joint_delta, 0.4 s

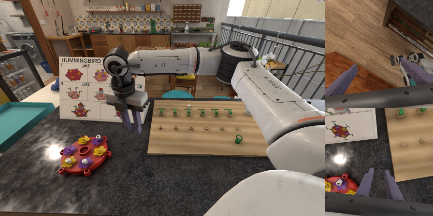R joints 104 41 -99 93 -85 91 -69, 510 -229 74, 6 -8 -99, -87 -50 -1, 32. L joints 0 128 18 97 131 -100 17, 352 408 278, 0 0 -100, 0 -100 0, 128. Torso joints 371. Base. Head -40 34. Camera 138 -57 438, 63 -53 -56, -65 -76 0

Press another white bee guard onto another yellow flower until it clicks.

R521711499655482529472500 L500500500501499501501500 B500500500 E500500
